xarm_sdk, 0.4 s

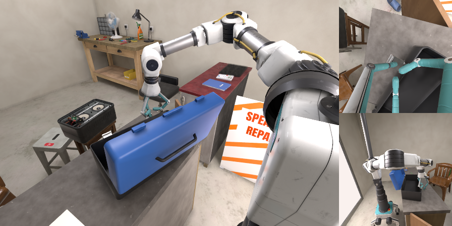R 569 -235 103, 14 -4 -99, -95 28 -15, 8, tips 0 0 199, 14 8 146, -13 8 146. Base. Camera 97 286 584, 47 -69 -55, -83 -56 -1
arm.set_servo_cartesian([569.2, -235.1, 103.0, -171.6, 0.1, -106.1])
arm.set_gripper_position(41)
arm.move_thumb(0.0, 0.2, 198.8)
arm.move_index(14.0, 7.9, 146.3)
arm.move_middle(-13.3, 8.1, 146.2)
base.move(0.0, 0.0, 0.0)

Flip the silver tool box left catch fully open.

arm.set_servo_cartesian([562.8, -231.0, 160.4, -174.0, 0.1, -105.9])
arm.set_gripper_position(43)
arm.move_thumb(0.0, -1.3, 200.0)
arm.move_index(14.1, 8.0, 146.2)
arm.move_middle(-13.4, 8.2, 146.1)
base.move(-0.1, 0.2, 0.0)
